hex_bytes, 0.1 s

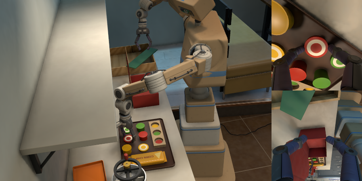R -38 1009 1979, -2 94 -35, 100 0 -6, 42, tips 0 -30 146, 0 29 146. L -156 1207 1295, 0 100 0, -66 0 75, 53, tips 0 34 146, 0 -36 146. Base. Camera 2049, -5 57 82, 100 9 0

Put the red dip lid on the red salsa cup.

800800800800800800A8D8008008008008008007F67EB74D8007FF7F2B39800800800800800800800800800
